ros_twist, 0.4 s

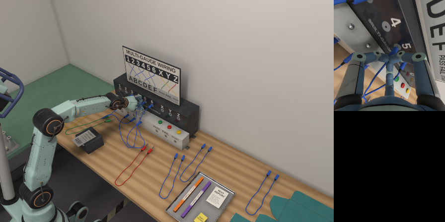R 700 -23 155, 79 0 -61, 30 -87 40, 2, tips 0 -9 132, 6 4 130, -8 6 133. Base. Camera -168 -976 1186, 58 50 -65, 64 -77 -3

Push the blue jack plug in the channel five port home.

twist: {linear: {x: 0.018, y: 0.000, z: -0.001}, angular: {x: 0.00, y: 0.00, z: 0.00}}
gripper: {position: 0.000}
thumb: {thumb_x: 0.000, thumb_y: 0.006, thumb_z: -0.002}
index: {index_x: -0.005, index_y: -0.003, index_z: -0.004}
middle: {middle_x: 0.006, middle_y: -0.006, middle_z: -0.005}
cmd_vel: {linear: {x: 0.000, y: 0.000}, angular: {z: 0.000}}
